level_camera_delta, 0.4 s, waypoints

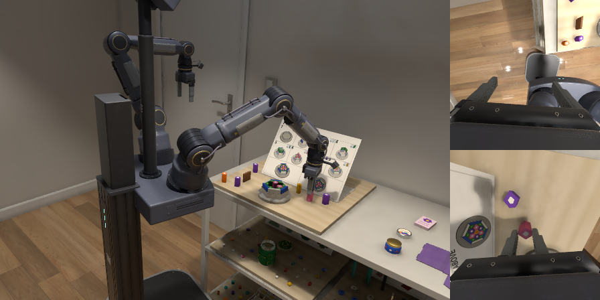R 406 702 1368, 0 100 0, -49 0 -87, 28. L -176 377 1662, 0 100 0, 56 0 -83, 110. Base. Camera 776, 1 36 93, 100 -4 0

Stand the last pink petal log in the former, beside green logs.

R490432502500485499496 L500500500500500500500
